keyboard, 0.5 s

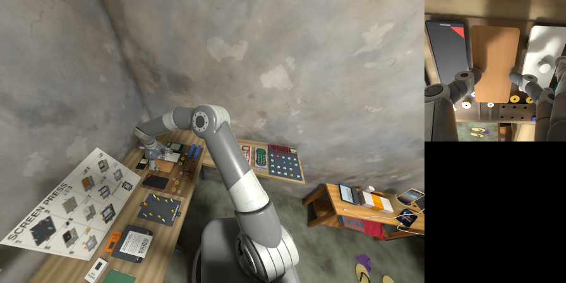R -327 750 496, 0 100 1, 22 -1 97, 45, tips 0 -35 176, 30 101 174, 0 34 178, -30 98 175. Base. Camera 831, 0 74 67, 100 0 0

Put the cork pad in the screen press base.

> d17 r50 s101 x15 index 0 -2 1
